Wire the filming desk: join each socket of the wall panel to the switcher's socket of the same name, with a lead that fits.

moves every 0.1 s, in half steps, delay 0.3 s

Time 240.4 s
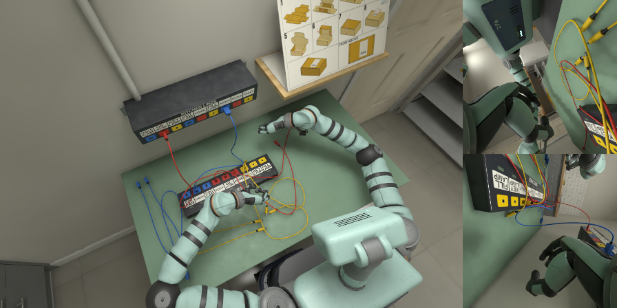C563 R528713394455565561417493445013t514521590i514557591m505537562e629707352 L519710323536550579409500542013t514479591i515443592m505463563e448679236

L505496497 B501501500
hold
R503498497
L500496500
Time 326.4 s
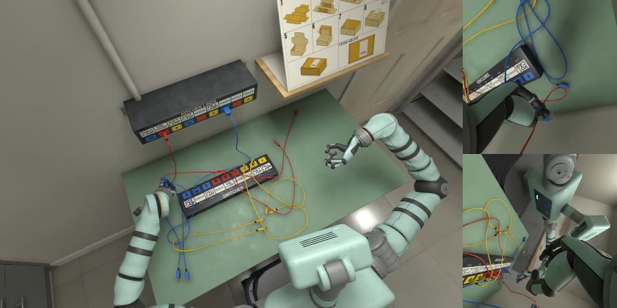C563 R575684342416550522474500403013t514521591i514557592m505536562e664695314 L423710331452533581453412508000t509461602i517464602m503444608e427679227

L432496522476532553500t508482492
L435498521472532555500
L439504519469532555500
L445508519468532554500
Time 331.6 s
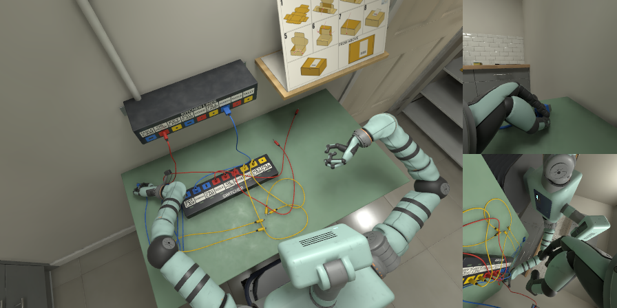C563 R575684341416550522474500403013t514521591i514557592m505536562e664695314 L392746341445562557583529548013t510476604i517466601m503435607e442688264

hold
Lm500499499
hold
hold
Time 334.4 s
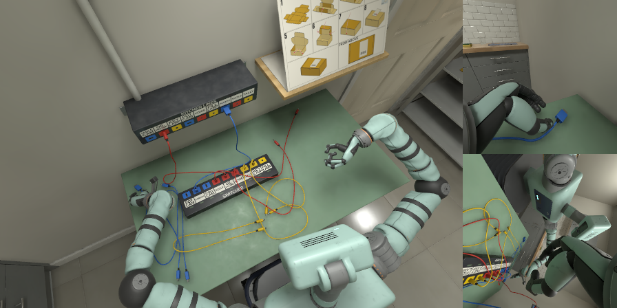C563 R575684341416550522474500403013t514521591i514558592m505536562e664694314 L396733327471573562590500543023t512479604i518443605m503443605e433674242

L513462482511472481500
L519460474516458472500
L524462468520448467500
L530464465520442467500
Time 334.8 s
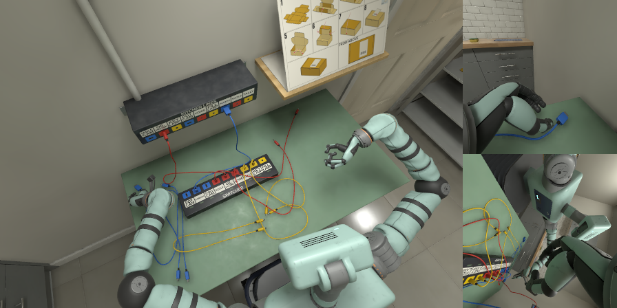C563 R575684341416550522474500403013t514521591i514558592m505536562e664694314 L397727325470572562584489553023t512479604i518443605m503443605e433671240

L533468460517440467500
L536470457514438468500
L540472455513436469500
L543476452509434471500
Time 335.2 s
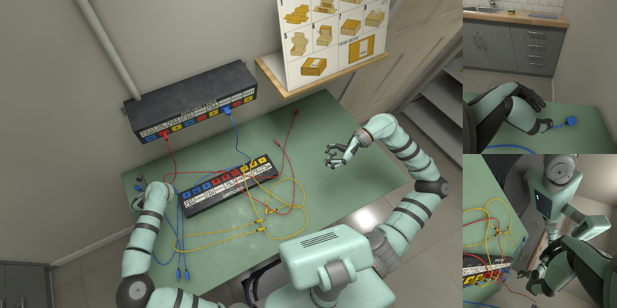C563 R575684341416550522474500403013t514521591i514557592m505536562e664694314 L404720318462571558549462579023t512479604i518443605m503443605e434667239

L541480451506434474500
L542482449503434474500
L544486448501432474500
L545488446497432476500
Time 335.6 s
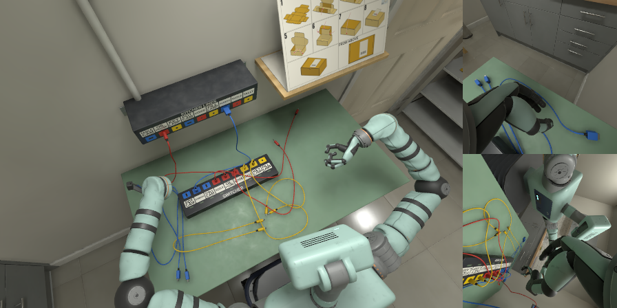C563 R575684341416550522474500403013t514521591i514557592m505536562e664694314 L413715307452577543497450586023t512479604i518443605m503443605e435665237

L545492446492432478500
L542496447491432479500
L542498447488432480500
L541504445481432479500
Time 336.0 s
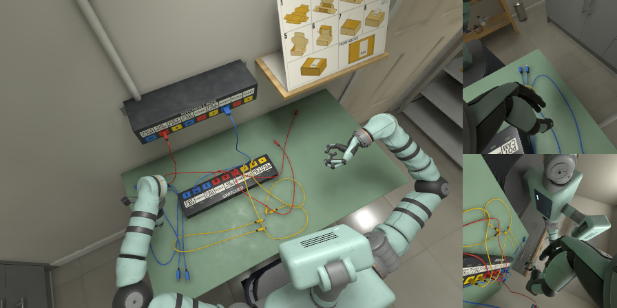C563 R575684341416550522474500403013t514521591i514557592m505536562e664694314 L423713295451586516447456572023t512479604i518443605m503443605e434664235

L539508447478434479500
L537512450475434479500e488520480
L534516450473436480500
L533520452470438480500
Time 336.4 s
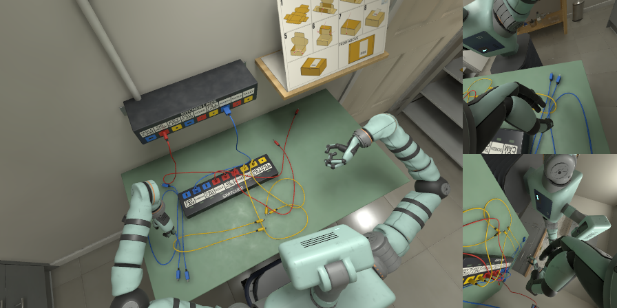C563 R575684341416550522474500403013t514521591i514557592m505536562e664694314 L433714283465592484412473539023t512479604i518443605m503443605e431668230

L529526453467440480500
L523536457467446480500
L519544461470456480500
L516548469478470486500
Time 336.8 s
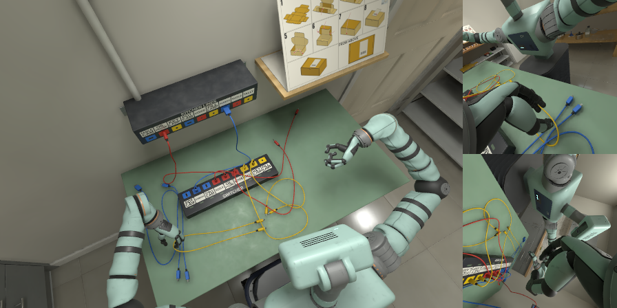C563 R575684341416550522474500403013t514521591i514557592m505536562e664694314 L441719272494588453400492498023t512479604i518443605m503443605e428674223

L511550475488482493500
L506538484495490496500
L502524491
L501510496
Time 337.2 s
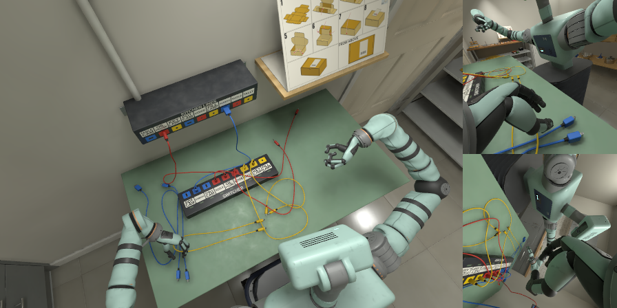C563 R574684341416550522474500403013t514521591i514557592m505536562e664694314 L445729265516578440403500474023t512479604i518443605m503443605e426680218

hold
L501498498
hold
hold
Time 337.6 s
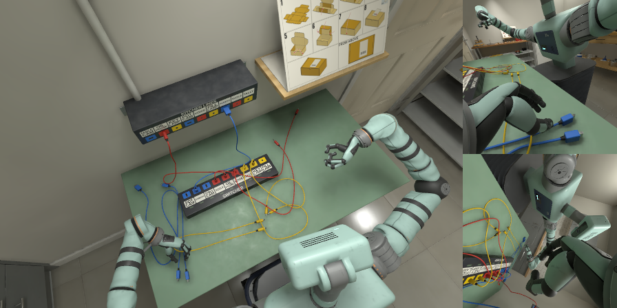C563 R575684341416550522474500403013t514521591i514557592m505536562e664694314 L445733264518578439404500472023t512479604i518443605m503443605e426681217

hold
L503502490
L505510481500502500500
L510522469
L512530461500502500500
L513532459
L512532463499502502500
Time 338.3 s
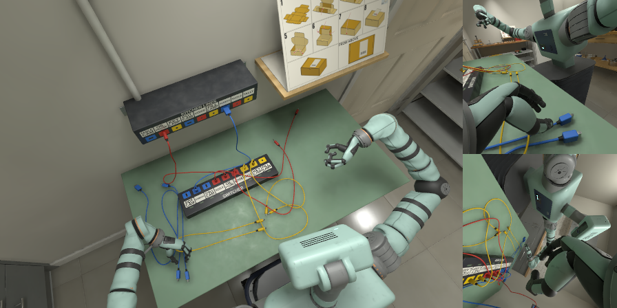C563 R575684341416550522474500403013t514521591i514557592m505536562e664694314 L446735261517578439404500473023t512479604i518443605m503443605e426681214

L508528472
L504522483
L502514491
L501508496
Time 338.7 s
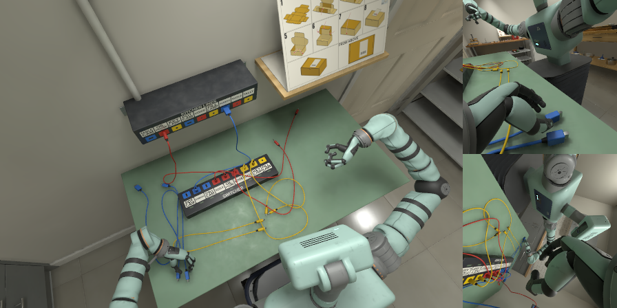C563 R575684341416550522474500403013t514521591i514557592m505536562e664694314 L449743253516577438403500474023t512479604i518443605m503443605e426682210

hold
hold
Lm500499501
hold
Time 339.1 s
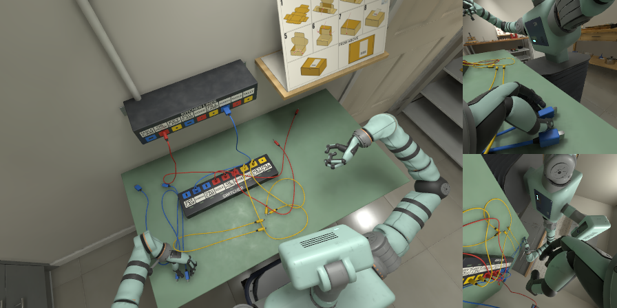C563 R575684341416550522474500403013t514521591i514557592m505537562e664694314 L449746252516577439403500474023t513478604i518443605m503443604e426683210

Lt499497500i500502500m500501501
Lt499495500i500505500m500503501
hold
Lt500496500i500505500m500504501
Lt500496500i500505500m500504500
Lt500496500i500505500m500505500
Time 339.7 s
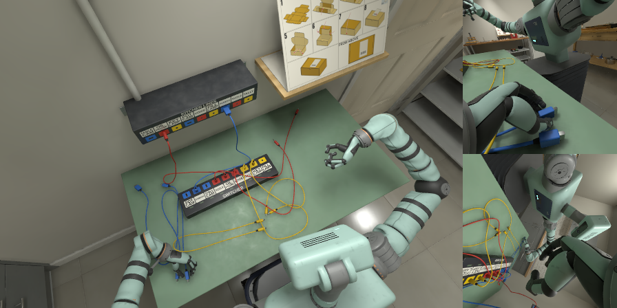C563 R575684341416550522474500403013t514521591i514557592m505536562e664694314 L449746252516577439403500474018t512475604i518446605m504445605e426683210

Lt500496500i500505500m499505500
L500502497502500501500t500501500i500500499
Lt500498499i500502499m499500500
Lt501489496i499507497m500501499
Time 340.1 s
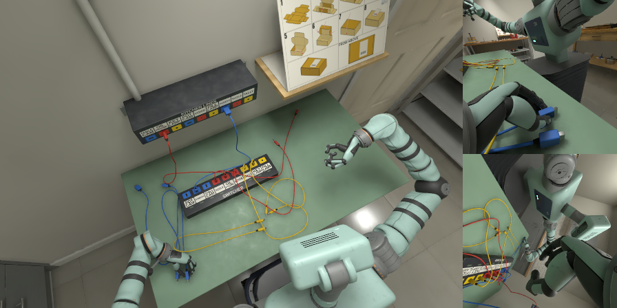C563 R575684341416550522474500403013t514521591i514558592m505536562e664694314 L449746252516577439403500474010t512472605i518450606m504449605e426683210

L497502497t502479492i499513495m500503498
Lt503475489i499517493m500506497
Lt503476490
Lt503477490
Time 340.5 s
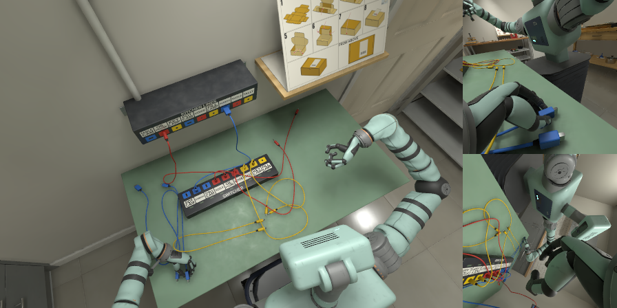C563 R575684341416550522474500403013t514521591i514558592m505537562e664694314 L449746252516578439403500474008t512471604i518451605m504450604e426683209

Lm500507497
Lm500507498
hold
hold
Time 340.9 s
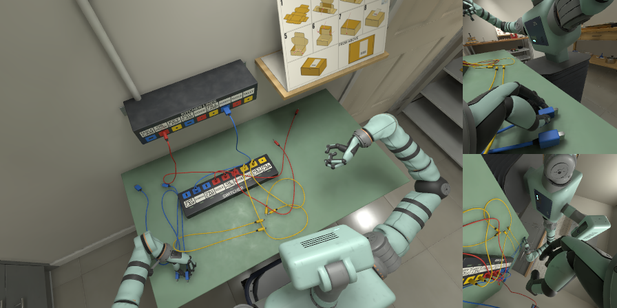C563 R575684341416550522474500403013t514521591i514557592m505536562e664694314 L449746252516578439403500474007t512470604i520453605m504450604e426683209

L498492499
L498482499
L498464499t505480492i497513495m500507497
L497444503502500504500t504483494i497510496m500506498
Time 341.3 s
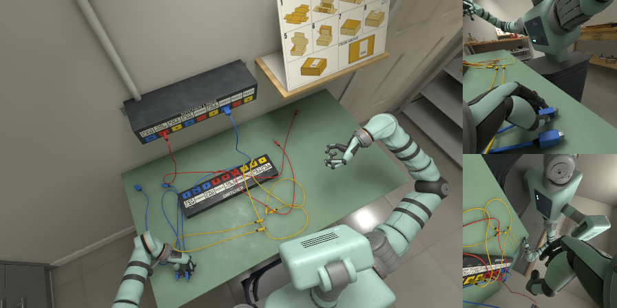C563 R575684341416550522474500403013t514521591i514558592m505536562e664694314 L449746252516578439403500474007t511470604i520453605m504450605e426683209

L490428515505502509500t505482493i497511495
L480418530510506516500t504480492i497514494m500506497
L473414551517508527500t504477490i498515493m500507496e505474525
R500498497 L470414566524508533500t504476490i499516493
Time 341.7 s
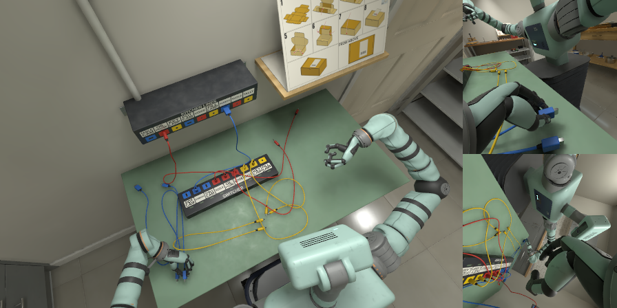C563 R575684341416550522474500403013t514521591i514557592m505536562e664694314 L448735253512580441403496475007t512471604i518452605m503450605e427680207

R490502494 L476420579532506537500m501506497
R475506487 L485428586537506536500m501505498
R451514477 L498438592545506533500
R431520471 L512450594551504530500
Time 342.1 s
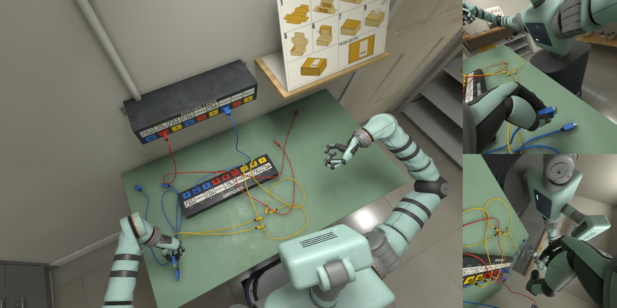C563 R573685341416550522474500403013t514521591i514557592m505536562e664695314 L440717268489589456405477478006t513470604i517452605m503451604e428674213

R413524464 L525468592553502524500
R403528460 L536482588556502518500
R398530459 L542496580555502509500
R397530458 L546506570551502504500
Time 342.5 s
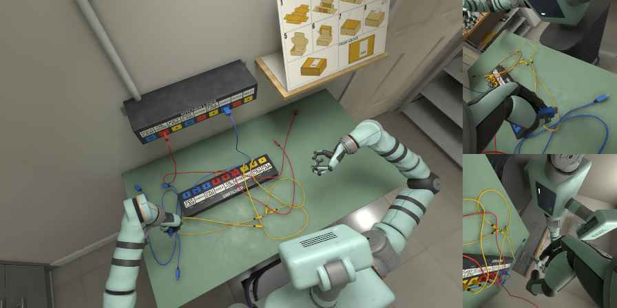C563 R559689335416550522474500403013t514521591i514557592m505536562e658697321 L442706290467594490411465470007t513470604i517452605m504451605e429671219

R397530458 L548516558550502500500e495512496
R397530458 L550522552548502496500e495512496
R398528456e407518542 L554528548545502493500
R398530456e401518537 L555534543543504492500
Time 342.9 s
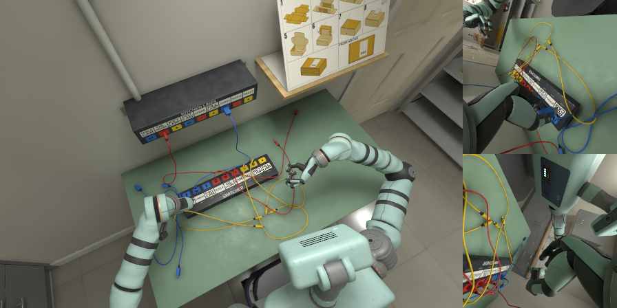C563 R536697327416550522474500403013t514521591i514557592m505536562e642701332 L451707308461588526413474459007t513470604i517452605m504451605e429672220

R398530459 L554538538540504489500t502477490m500506497
R400528460 L550538534539504488500
R409526463 L539540535532504490500
R420524467 L525540539523504491500
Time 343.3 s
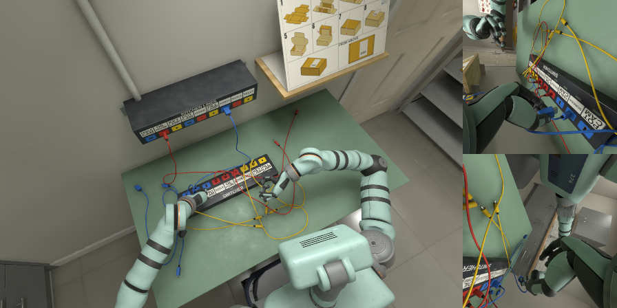C563 R513704318416550522475500403013t514521591i514557592m505536562e621704340 L462714320466577553411492454007t513470604i517452605m504451604e427677220

R444516476 L510540545514504493500
R466508485 L497538544507502498500e501524543
R486504491 L494528532e501514530
L497516516e502510520
